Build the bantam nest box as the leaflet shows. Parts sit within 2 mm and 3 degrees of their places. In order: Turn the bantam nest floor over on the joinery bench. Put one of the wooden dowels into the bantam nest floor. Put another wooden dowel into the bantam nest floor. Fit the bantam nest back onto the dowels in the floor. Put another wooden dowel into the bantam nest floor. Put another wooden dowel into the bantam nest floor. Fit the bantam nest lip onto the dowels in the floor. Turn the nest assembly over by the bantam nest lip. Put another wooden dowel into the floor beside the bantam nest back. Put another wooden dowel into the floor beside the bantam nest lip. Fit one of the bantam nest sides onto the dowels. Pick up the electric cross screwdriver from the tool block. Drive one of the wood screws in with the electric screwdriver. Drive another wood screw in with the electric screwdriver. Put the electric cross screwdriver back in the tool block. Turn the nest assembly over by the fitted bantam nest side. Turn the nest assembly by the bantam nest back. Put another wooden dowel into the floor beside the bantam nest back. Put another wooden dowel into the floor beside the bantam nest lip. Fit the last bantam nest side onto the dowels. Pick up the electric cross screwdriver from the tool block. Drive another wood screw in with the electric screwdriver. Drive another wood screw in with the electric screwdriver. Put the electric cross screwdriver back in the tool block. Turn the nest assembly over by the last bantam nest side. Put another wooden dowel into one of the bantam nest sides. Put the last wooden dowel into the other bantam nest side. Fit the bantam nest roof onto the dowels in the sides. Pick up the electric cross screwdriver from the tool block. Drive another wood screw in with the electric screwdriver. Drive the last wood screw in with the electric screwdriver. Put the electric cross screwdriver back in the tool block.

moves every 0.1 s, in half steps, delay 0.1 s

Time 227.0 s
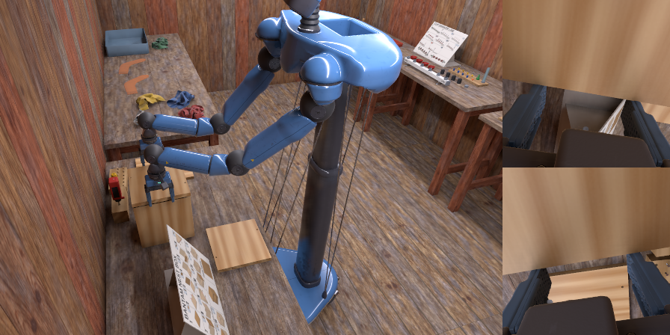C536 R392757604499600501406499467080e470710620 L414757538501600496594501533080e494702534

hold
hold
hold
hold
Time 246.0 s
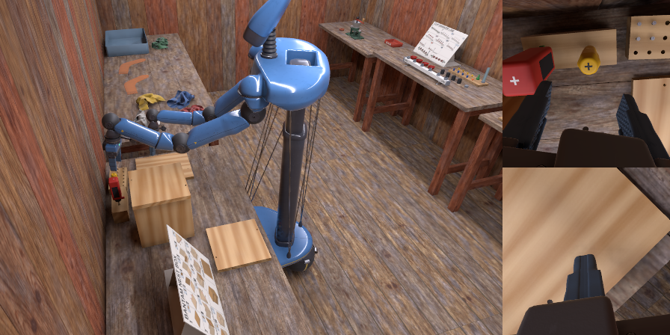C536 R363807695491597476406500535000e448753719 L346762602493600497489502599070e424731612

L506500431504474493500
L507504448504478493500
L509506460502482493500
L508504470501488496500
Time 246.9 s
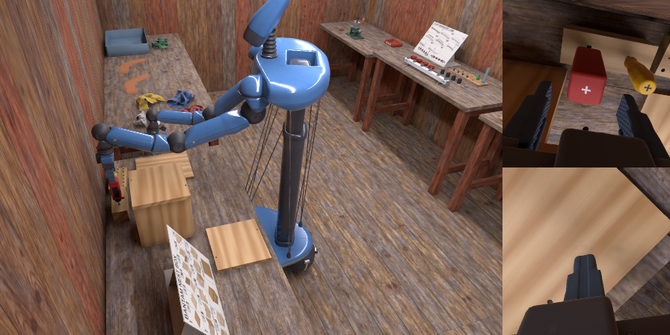C536 R363807695491597476406500535000e448753719 L348763587500600500469500595070e423725603

hold
L504496501
L505496503
hold
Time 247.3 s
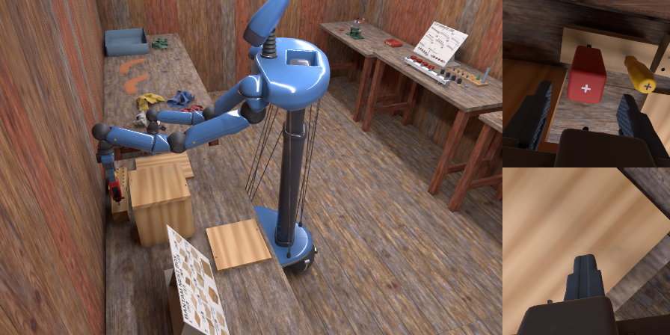C536 R363807695491597476406500535000e448753719 L348762587500600500470500595070e424726603

hold
hold
L497524497
L493548496
L495562497
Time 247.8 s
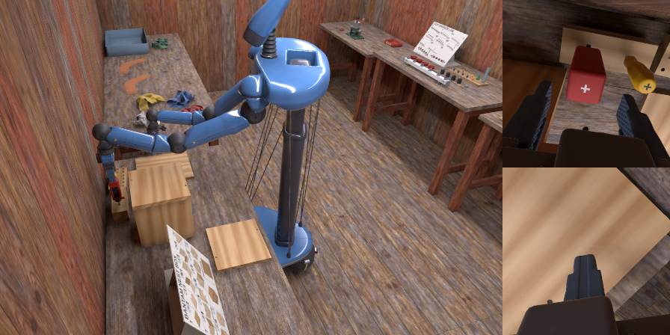C536 R363807695491597476406500535000e448753719 L348766587500600500470500595070e424727603

L498566501
L500564500
L500558500
L502548499
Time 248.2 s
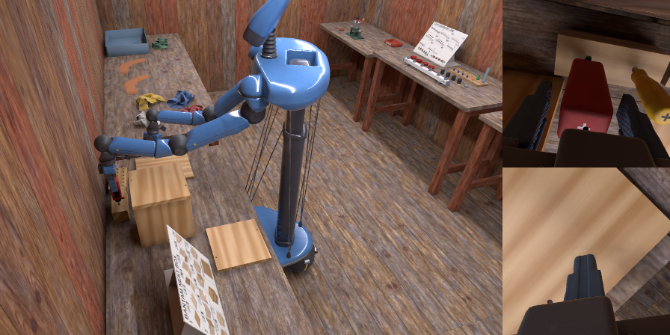C536 R363807695491597476406500535000e448753719 L347780587500600500470500595070e425730603

L502536499
L500518500
hold
hold
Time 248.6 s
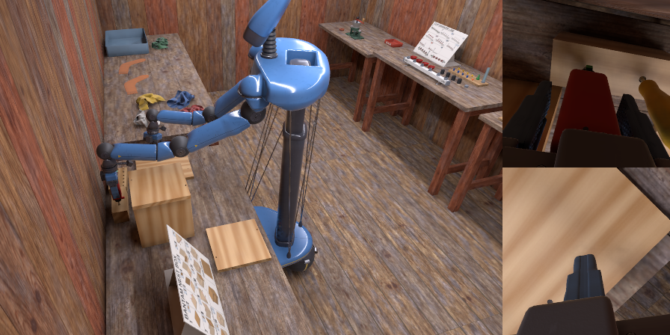C536 R363807695491597476406500535000e448753719 L347787587500600500470500595070e426731603

L500498500500500500460
L500498500500500500460
L500498500500500500460
hold
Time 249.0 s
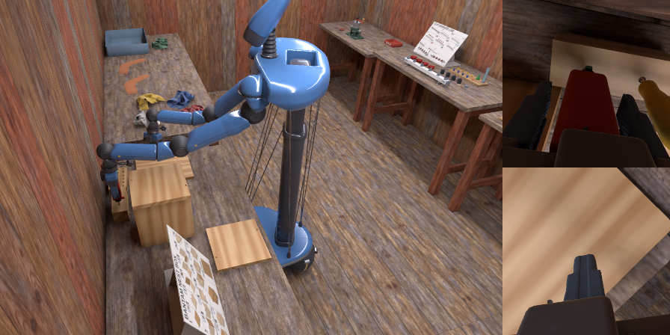C536 R363807695491597476406500535000e448753719 L347787587500600500470500595070e426731603

hold
L500498500500500500460
L502498499500500500490
L502498499500500500490
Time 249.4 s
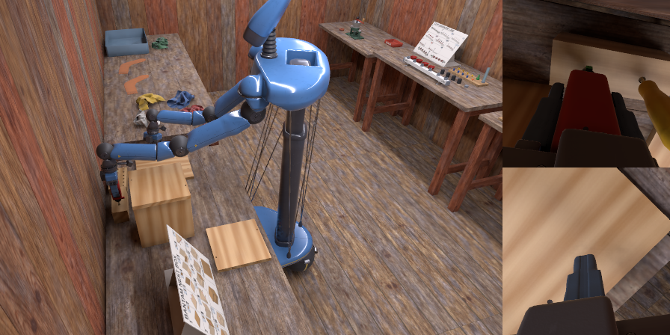C536 R363807695491597476406500535000e448753719 L347787587500600500470500595046e426731603

L500498500500500500490
hold
hold
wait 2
L502480499
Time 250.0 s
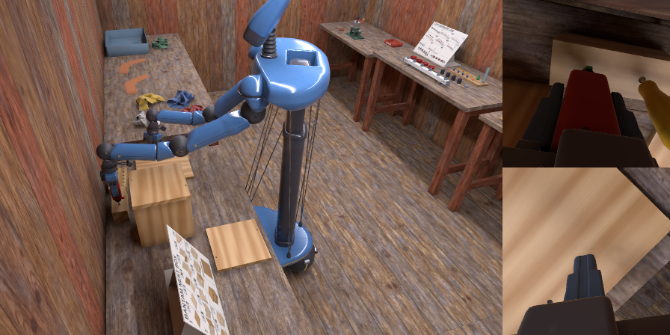C536 R363807695491597476406500535000e448753719 L347787587500600500470500595046e426731603

L502460499
L502446501
L501440502
R502498501 L501438502
